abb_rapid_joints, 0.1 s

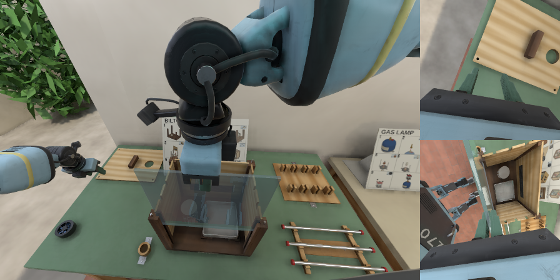R joints 146 17 -100 114 -56 78 10, 325 -17 413, 0 0 -100, 99 -16 0, 6. L joints 99 43 -117 49 -74 39 5, 651 473 86, 38 0 -92, 0 -100 0, 50. Torso joints 471. Base. Head -6 40. Camera 154 -8 660, 76 -7 -64, -10 -100 0
T_ROB_R: MoveAbsJ [145.7,17.2,-100.0,114.3,-56.0,78.0,9.7], vmax, fine, tool0;
T_ROB_R: g_MoveTo 5.9;
T_ROB_L: MoveAbsJ [99.1,42.9,-117.0,49.1,-74.0,38.6,4.7], vmax, fine, tool0;
T_ROB_L: g_MoveTo 50.3;
Set_torso [471.3];
Set_base [0.0,0.0,0.0];
Set_head [-5.6,40.2];

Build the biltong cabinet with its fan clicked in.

T_ROB_R: MoveAbsJ [142.5,16.1,-104.0,117.9,-61.9,72.6,12.7], vmax, fine, tool0;
T_ROB_R: g_MoveTo 0.0;
T_ROB_L: MoveAbsJ [99.0,42.8,-117.0,48.9,-74.0,38.6,4.6], vmax, fine, tool0;
Set_base [-0.1,-0.1,0.0];
Set_head [-5.6,40.3];
